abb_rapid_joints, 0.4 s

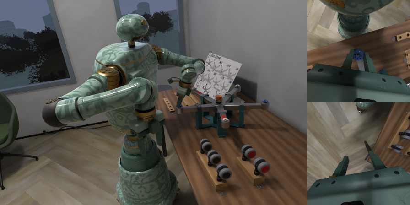R joints 86 89 -67 118 -128 122 -169, 370 -442 300, 0 0 -100, 42 91 0, 63. L joints 72 35 -77 131 132 -122 142, 272 105 192, -33 -4 -94, -9 100 -1, 30. Torso joints 300. Base. Camera 684 -954 737, -44 80 -41, 90 42 -13
T_ROB_R: MoveAbsJ [85.9,89.4,-67.4,117.7,-127.6,122.2,-168.6], vmax, fine, tool0;
T_ROB_R: g_MoveTo 62.5;
T_ROB_L: MoveAbsJ [71.6,35.1,-77.2,130.8,132.4,-121.9,141.8], vmax, fine, tool0;
T_ROB_L: g_MoveTo 29.8;
Set_torso [299.6];
Set_base [0.0,0.0,0.0];

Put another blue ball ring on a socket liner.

T_ROB_R: MoveAbsJ [85.7,89.4,-67.6,117.7,-127.5,121.9,-168.4], vmax, fine, tool0;
T_ROB_L: MoveAbsJ [71.3,35.0,-76.4,131.0,133.3,-123.0,142.6], vmax, fine, tool0;
T_ROB_L: g_MoveTo 41.7;
Set_torso [300.7];
